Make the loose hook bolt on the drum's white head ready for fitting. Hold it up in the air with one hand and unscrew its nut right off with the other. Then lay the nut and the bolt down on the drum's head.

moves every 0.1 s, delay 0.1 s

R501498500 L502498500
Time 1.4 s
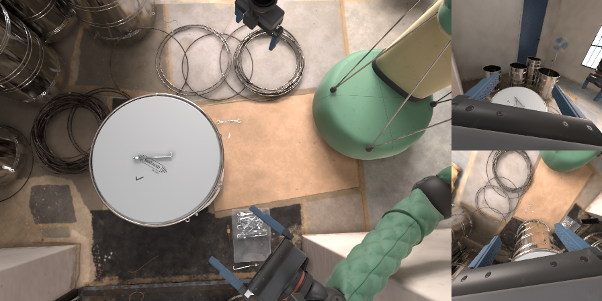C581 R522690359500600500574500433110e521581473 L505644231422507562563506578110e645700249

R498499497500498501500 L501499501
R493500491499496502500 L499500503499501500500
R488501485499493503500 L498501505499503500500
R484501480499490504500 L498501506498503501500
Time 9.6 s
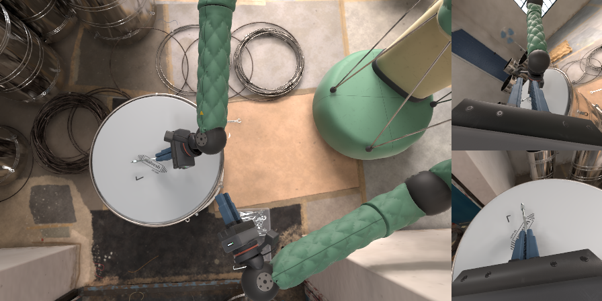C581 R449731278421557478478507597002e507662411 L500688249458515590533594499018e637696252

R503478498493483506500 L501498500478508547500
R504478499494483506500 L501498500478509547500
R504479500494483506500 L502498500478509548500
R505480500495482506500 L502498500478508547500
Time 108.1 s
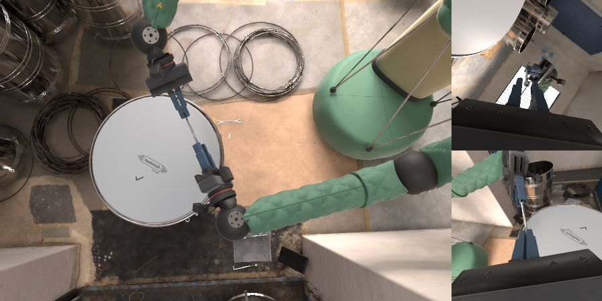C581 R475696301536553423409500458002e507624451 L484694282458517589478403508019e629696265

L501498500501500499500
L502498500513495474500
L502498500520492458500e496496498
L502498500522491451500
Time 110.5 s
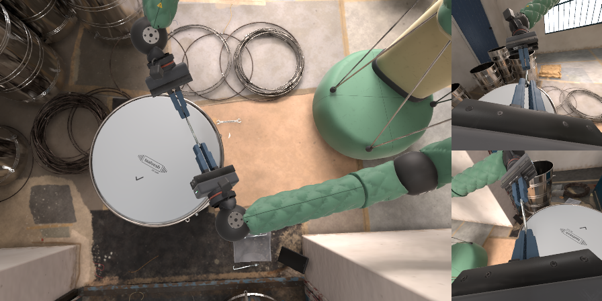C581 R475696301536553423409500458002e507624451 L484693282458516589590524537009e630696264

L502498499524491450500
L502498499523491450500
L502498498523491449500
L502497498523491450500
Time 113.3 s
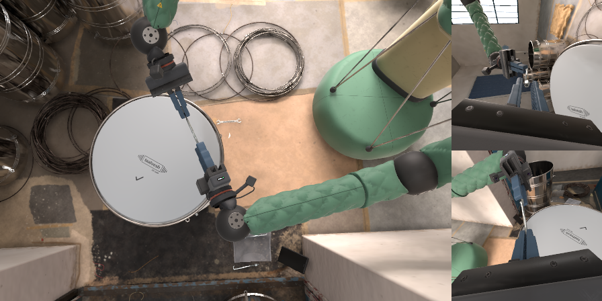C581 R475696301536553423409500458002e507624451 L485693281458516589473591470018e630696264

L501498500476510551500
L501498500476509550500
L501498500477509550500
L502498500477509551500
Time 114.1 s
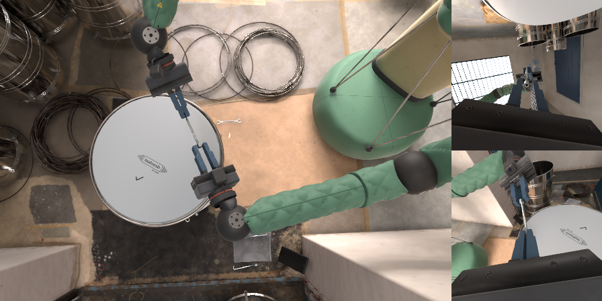C581 R475696301536553423409500458002e507624452 L484693281458517589421446473018e630696264

L502498501476510551500
L502498501477509550500
L501498500479508546488
hold
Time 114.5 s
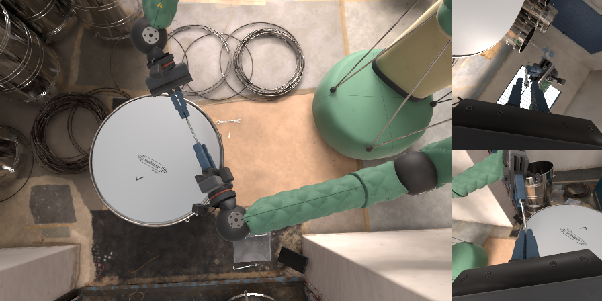C581 R475696301536553423409500458002e507624452 L485694282458516589479402508018e630696265

L501498500500500498500
L502498500512495474500
L502498500520492458500e495494497
L502498500523491451500
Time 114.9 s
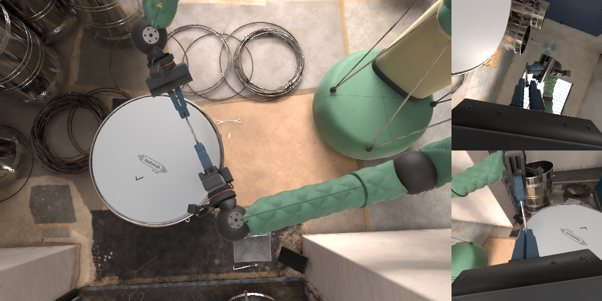C581 R475696301536553423409500457002e507624451 L485693281458516589467406502011e630696265

L501498500523491450500
L501498500523491450500
L501498500523491450500
L502498500524491449500
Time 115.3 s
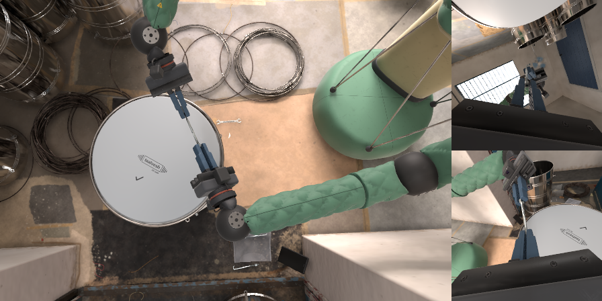C581 R475696301536553423409500458002e507624451 L484693281458517589415458468011e630696264

L502498500524491451500
L502498500524491450500
L501498500523491450500e494494497
L501498500523491451500
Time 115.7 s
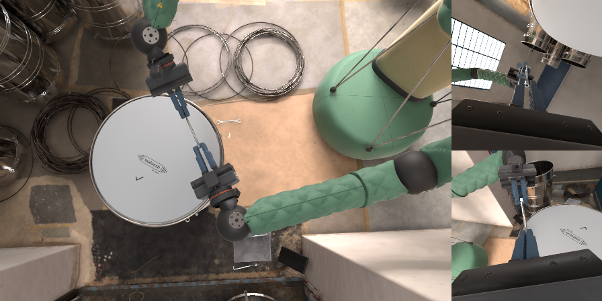C581 R475696301536553423409500458002e507624451 L485693281458516589415529455011e630696265

L502498500524491449500
L502498500524491449500
L501498500524491450500
L501498500523491451500e494494498
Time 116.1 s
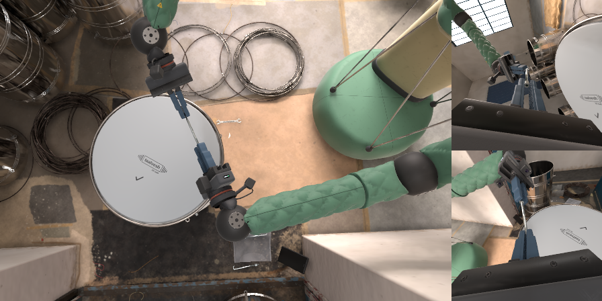C581 R475696301536553423409500458002e507624452 L485693281458517589476593472011e630696265

L502498500524491450500
L502498500523491451500
L501498500524491450500
L501498500524491450500
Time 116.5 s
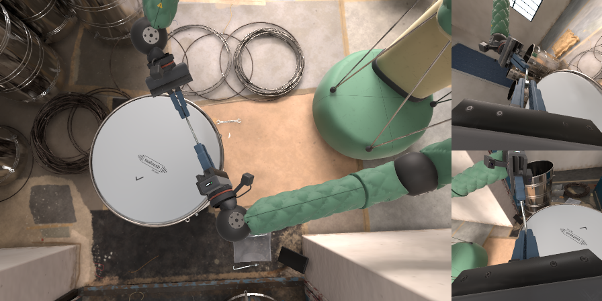C581 R475696301536553423409500458002e507624452 L485694281458517589541591502011e630696264

L502498500523491451500e495494498
L502498500523491451500
L502498500523491450500
L502498500524491450500
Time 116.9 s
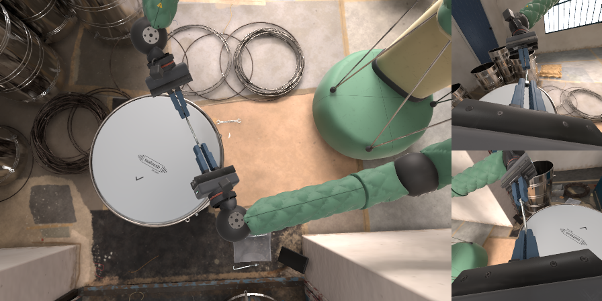C581 R475696301536553423409500458002e507624451 L485693281458516589587534535011e630696264

L502498499524491450500
L502498499523491449500
L502497498523491449500e495493495
L502497498523491451500
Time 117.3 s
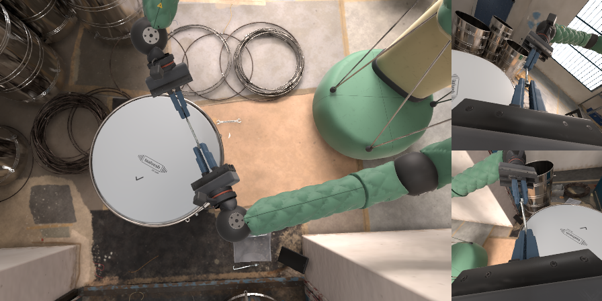C581 R475696301536553423409500458002e507624451 L485693281458517589571445543011e630696264

L502498498522491454500
L502498498514495470500
L502498498505498489500
hold
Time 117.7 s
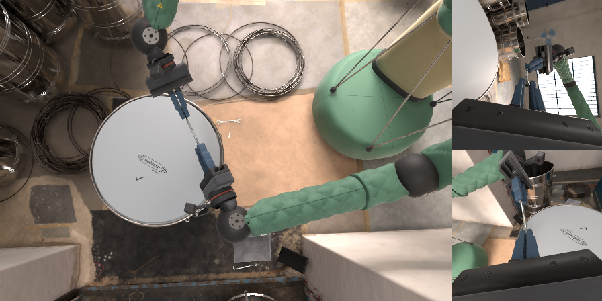C581 R475696301536553423409500458002e507624451 L485693281458516589527408529011e630696263

hold
L502498499497501506510
L502498499494503513508
L502498500487505527500
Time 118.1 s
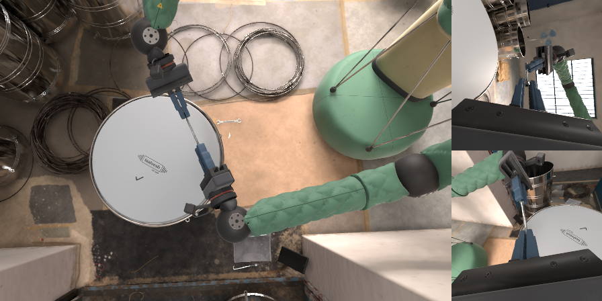C581 R475696301536553423409500458002e507624451 L485693281458517589532410531011e630696263

L501498500481507541500
L501498501479509547500
L501498501478509549500
L501498501477509549500
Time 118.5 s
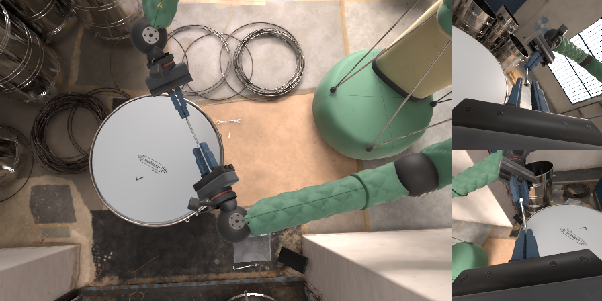C581 R475696302536553423409500458002e507624452 L485693281458516589577455544019e630696264

L501498501477509548500e495494498
L501498501478509547500
L501499500478509548500
L501498500478508547500
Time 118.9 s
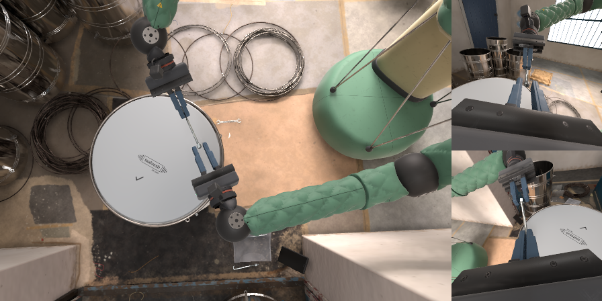C581 R475696301536553423409500458002e507624452 L485693281458517589588531535019e630696264

L501498500478508548500
L502498500478509548500
L502498501478509548500
L501498501478509548500
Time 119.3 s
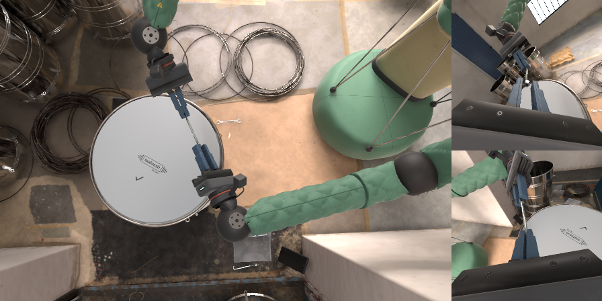C581 R475696301536553423409500458002e507624452 L485693281458516589546589506019e630696265

L501498500477509548500e494493497
L501498500477509548500
L501498500478509547500
L501498500478509547500
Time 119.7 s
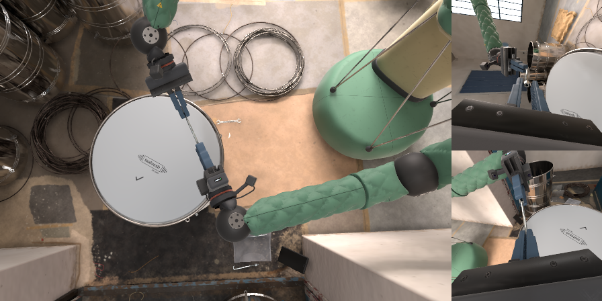C581 R475696301536553423409500458002e507624452 L485693281458516589476593472019e630696264

L501498500478508548500
L502498500478508548500
L502498500477509549500
L501498500477509548500
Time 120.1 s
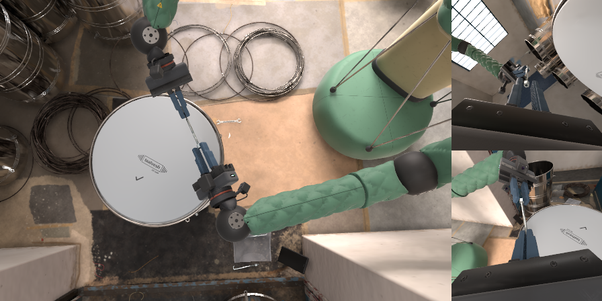C581 R475696301536553423409500458002e507624452 L485693281458516589420541455019e630696265

L501498501480508543488
hold
L502498500501499498500e496495497
L501498500512495475500e496494496
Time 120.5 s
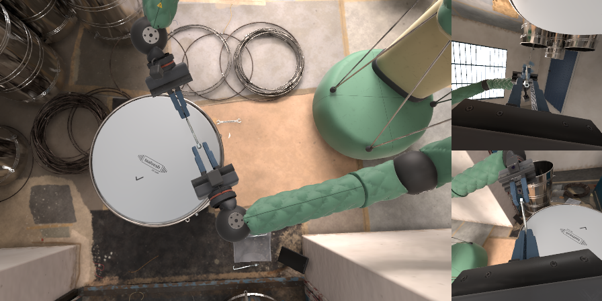C581 R475696302536553423409500458002e507624451 L485693281458516589409492459011e630696265

L501498500519493460500
L501498500522492453500
L502498500522491452500
L502498500522491452500
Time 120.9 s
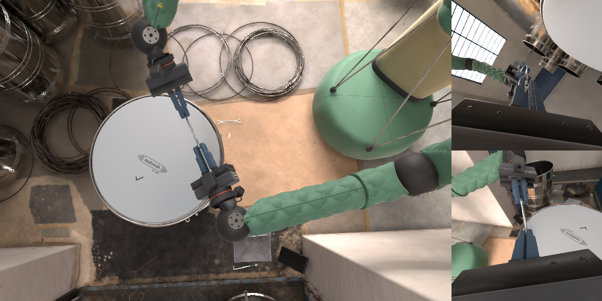C581 R475696301536553423409500458002e507624452 L485693281458516589422544456009e630696264

L502498500523491452500
L501498500523491452500
L501498500523492451500
L501498500523492452500
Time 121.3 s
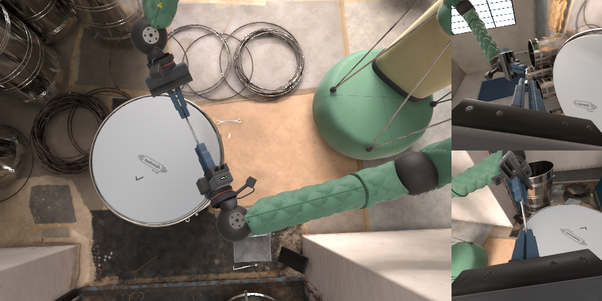C581 R475696301536553423409500458002e507624451 L485693281458516589480594473009e630696265

L502498500522491453500e495495497
L502498500522491452500
L501497500522491453500
L501498500523491453500
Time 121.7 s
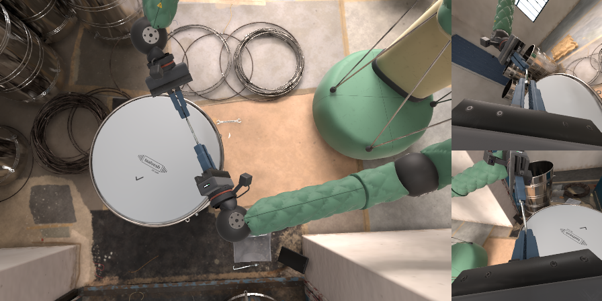C581 R475696301536553423409500458002e507624452 L485693281458517589557582511009e630696264

L502498500522491453500
L502498500522492452500
L501498500523491452500
L501498500523491452500e495494497
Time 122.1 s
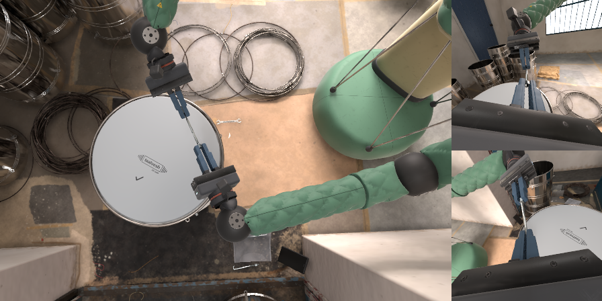C581 R475696302536553423409500458002e507624452 L485693281459517589591517539009e630696264

L502498499522491453500
L502497498522491453500
L502498499523491452500
L502498499522492452500
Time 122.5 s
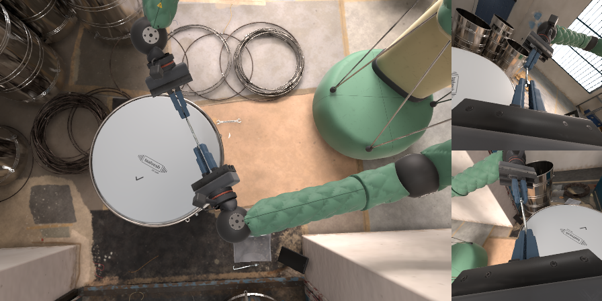C581 R475696301536553423409500458002e507624452 L485693281458516589570443543009e630696263

L502498499521492455500
L502498499513494471500
hold
hold
